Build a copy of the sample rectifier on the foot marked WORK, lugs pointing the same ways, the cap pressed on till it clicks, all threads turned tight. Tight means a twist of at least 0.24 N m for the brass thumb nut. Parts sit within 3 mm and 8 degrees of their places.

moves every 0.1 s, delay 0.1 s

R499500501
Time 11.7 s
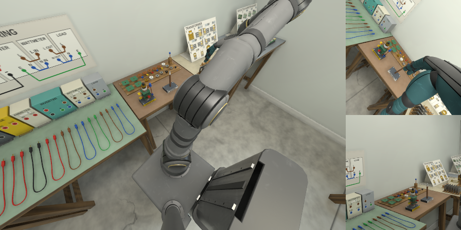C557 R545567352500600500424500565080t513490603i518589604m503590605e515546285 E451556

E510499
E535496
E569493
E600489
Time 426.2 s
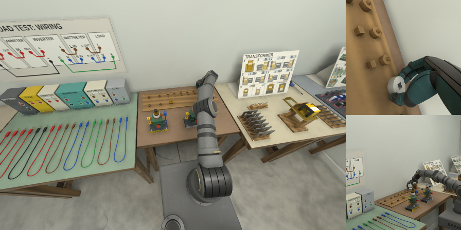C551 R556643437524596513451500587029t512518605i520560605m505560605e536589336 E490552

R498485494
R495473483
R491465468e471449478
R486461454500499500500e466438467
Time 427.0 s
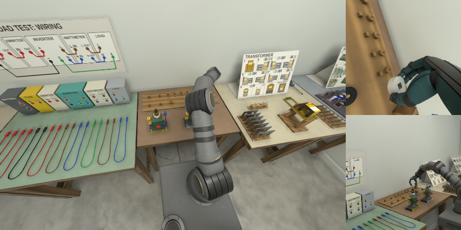C551 R550626417524596515450499587029t512518605i520561605m505560605e523559317 E490552

R481469435
R482469435t501511498m500495499
R482468435
R484471440
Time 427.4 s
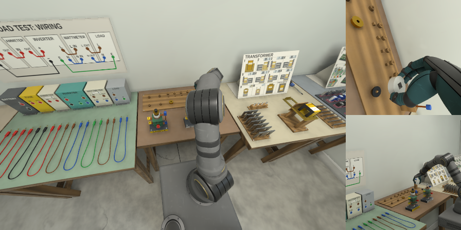C551 R544615396524596515450499586029t513519604i520561605m505560605e525544294 E490552

R486478449498499501500
R489483458
R490483463
R488477458500500500500
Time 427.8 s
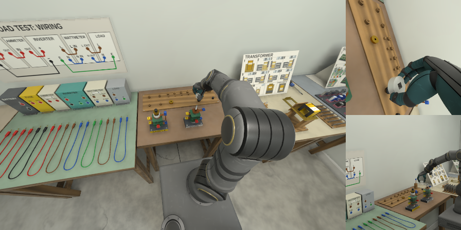C551 R539608379523596513448500586029t513518604i520561605m505560605e546540275 E490552

R487475451
R488482453501499499500
R491492463
R495500478
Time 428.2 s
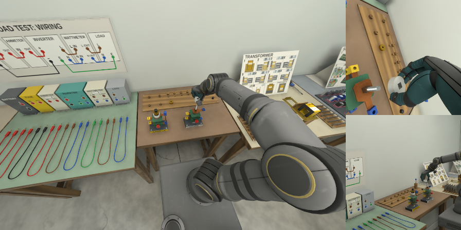C551 R535602364523596515448499585029t513518604i520561605m505560605e555543259 E490552

hold
R499501497t501507498i500495499m500497499
hold
hold
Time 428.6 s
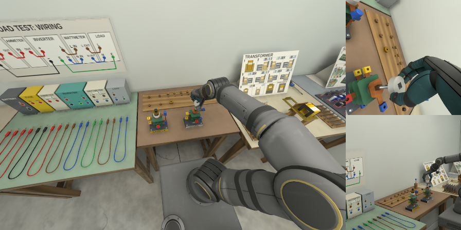C551 R534602360524596515448500585029t513518604i520561605m505560605e556544257 E490552

Rt501508499
hold
hold
R500500502
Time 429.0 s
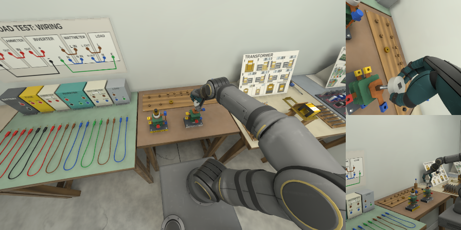C551 R533602360524596515448500585029t513518604i520561605m505560605e556544257 E490552

hold
hold
hold
hold
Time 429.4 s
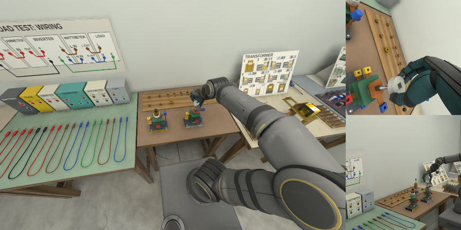C551 R533602360524596515448500585029t513518604i520561605m505560605e556544257 E490552

R501502500
R501505500500499500500
R501510500
R501514501
R501517501
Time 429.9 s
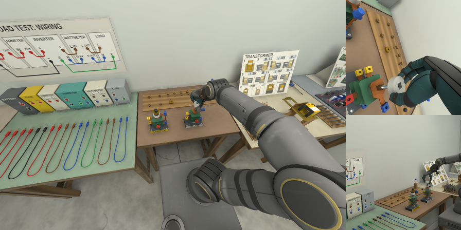C551 R534605360523596515447500585029t513518604i520561605m505560605e556544257 E490552

R500519501
R500520500
R500520501
R500519501
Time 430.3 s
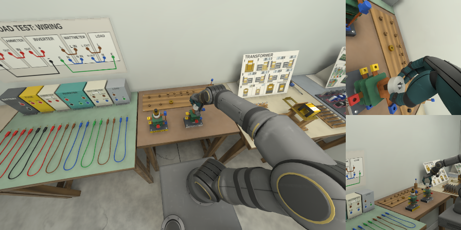C551 R534611360523596515447500585029t513518604i520561605m505560605e555543259 E490552

R500517501
R501512500
hold
hold
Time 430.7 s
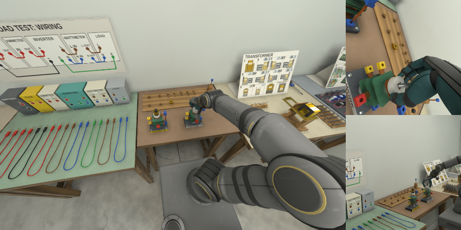C551 R534616360523596515447500585029t513518604i520561605m505560605e554543260 E490552

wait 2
Rt500504500i500498500m500499500
Rt500499500i500499500m500499500
Ri500501500m500501500
Rt500498500i500502500m500502500
Rt500498500i500502500m500503500
Rt500497500i500503500m500503500
Rt500494500i500506500m500507500
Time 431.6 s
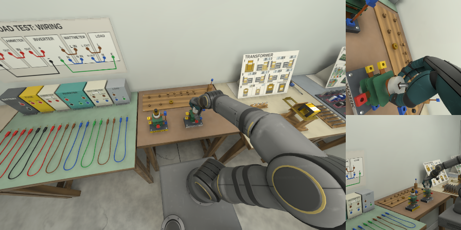C551 R534616360523596515447500585034t512516605i521563605m505562605e554543260 E490552

hold
hold
hold
hold
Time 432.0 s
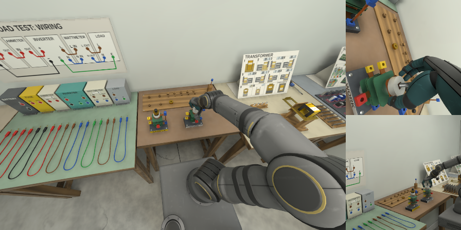C551 R534616360523596515447500585046t512510605i521569605m505569605e554543260 E490552

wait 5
R499496500
R497490500
R497488499
R498491500
hold
